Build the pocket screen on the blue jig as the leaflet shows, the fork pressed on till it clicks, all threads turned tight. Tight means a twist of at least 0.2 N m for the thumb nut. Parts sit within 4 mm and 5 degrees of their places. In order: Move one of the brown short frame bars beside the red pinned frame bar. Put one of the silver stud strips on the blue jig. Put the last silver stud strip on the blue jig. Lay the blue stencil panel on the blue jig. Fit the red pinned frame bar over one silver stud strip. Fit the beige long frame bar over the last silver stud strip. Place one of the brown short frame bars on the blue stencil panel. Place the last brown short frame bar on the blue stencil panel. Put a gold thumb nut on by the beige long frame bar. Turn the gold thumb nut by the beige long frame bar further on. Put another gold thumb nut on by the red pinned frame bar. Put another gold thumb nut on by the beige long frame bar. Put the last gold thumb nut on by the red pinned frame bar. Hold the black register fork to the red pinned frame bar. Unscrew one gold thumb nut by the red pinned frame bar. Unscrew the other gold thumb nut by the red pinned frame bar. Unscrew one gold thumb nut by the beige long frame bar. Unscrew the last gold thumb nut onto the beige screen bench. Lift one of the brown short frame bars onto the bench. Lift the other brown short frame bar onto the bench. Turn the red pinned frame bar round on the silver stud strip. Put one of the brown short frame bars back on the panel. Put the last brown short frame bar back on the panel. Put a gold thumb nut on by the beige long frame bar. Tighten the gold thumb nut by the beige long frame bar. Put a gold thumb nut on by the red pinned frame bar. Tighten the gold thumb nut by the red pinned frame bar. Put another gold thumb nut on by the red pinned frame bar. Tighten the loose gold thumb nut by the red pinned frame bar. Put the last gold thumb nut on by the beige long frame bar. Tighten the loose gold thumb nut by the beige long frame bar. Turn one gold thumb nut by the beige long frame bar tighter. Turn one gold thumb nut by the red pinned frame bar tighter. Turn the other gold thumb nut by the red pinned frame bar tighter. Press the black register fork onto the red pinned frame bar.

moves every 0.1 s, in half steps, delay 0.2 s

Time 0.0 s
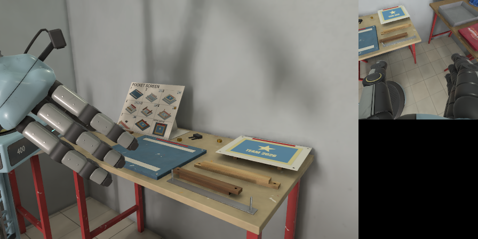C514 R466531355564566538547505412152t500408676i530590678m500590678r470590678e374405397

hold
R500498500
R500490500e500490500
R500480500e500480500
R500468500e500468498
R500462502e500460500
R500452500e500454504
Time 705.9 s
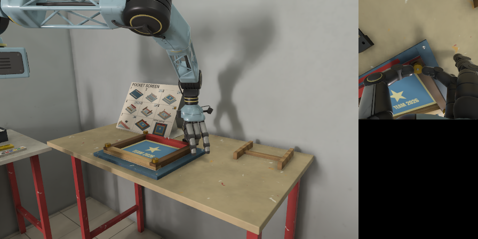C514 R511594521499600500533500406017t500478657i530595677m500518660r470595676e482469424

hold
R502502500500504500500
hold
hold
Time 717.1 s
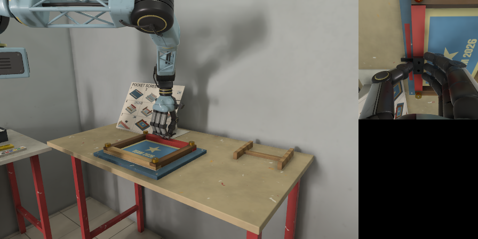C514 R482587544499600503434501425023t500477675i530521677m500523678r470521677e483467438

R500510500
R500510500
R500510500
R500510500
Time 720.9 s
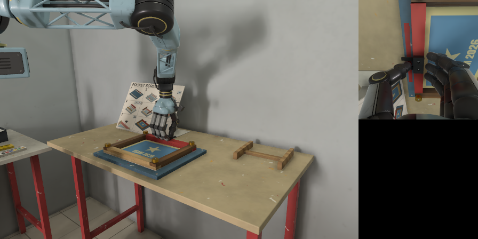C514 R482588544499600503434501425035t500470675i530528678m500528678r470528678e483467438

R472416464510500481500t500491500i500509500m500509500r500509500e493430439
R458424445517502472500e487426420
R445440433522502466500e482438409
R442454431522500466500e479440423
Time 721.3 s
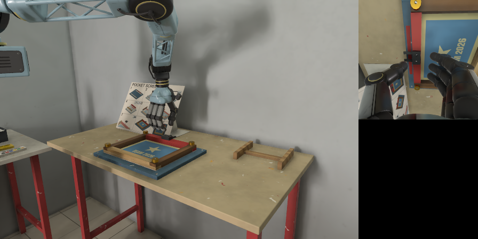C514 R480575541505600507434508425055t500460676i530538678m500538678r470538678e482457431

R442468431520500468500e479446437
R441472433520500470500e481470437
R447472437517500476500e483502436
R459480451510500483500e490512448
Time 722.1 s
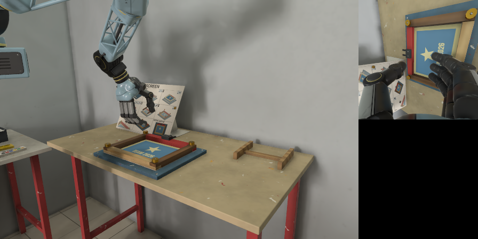C514 R461560518540587530444549433060t500458676i530540678m500541678r470540678e476445405

hold
R500502500
hold
hold
hold
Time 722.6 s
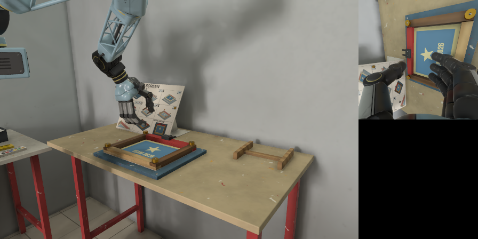C514 R460560517540587529444549433060t500458676i530540678m500541678r470540678e476445405

hold
hold
hold
hold
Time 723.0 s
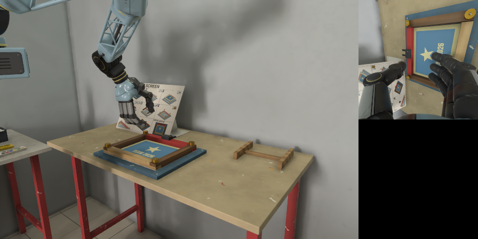C514 R460560517540587529444549433060t500458676i530540678m500541678r470540678e476445405

hold
hold
hold
hold
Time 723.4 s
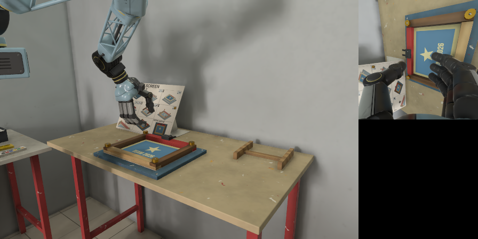C514 R461560517540587529444549433060t500458676i530540678m500541678r470540678e476445405

done
